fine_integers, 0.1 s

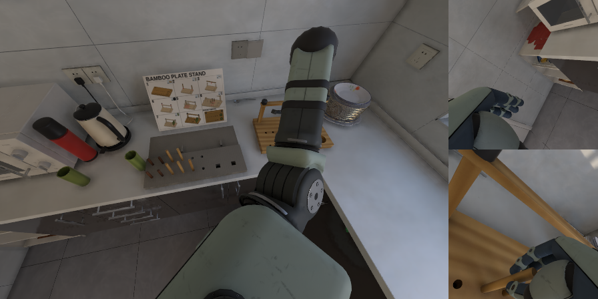R 237 -690 917, 0 0 -100, 31 -95 0, 5, tips 12 30 104, 20 48 105, 5 47 105, -8 35 48. L 411 455 1155, 0 0 -100, -82 -58 -1, 81, tips 13 10 103, 18 -89 104, 3 -89 105, -11 -90 102. Base. Head -48 56. Camera 100 -54 1502, 37 -41 -83, -74 -67 0
23665,-68989,91662,-31013,-4919,69,469,1191,3014,10397,2001,4830,10482,466,4655,10459,-821,3531,4781,41058,45493,115474,-27862,14406,-46,8060,1265,1029,10332,1774,-8899,10427,333,-8948,10526,-1055,-9013,10209,0,0,0,-8372,9855

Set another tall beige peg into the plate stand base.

23691,-68999,91649,-31004,-4915,75,687,1185,2892,10406,2011,4958,10493,466,4815,10467,-821,3501,4844,41067,45471,115482,-27861,14406,-47,8060,1263,1028,10332,1776,-8899,10427,333,-8948,10526,-1057,-9013,10209,4,5,2,-8347,9856
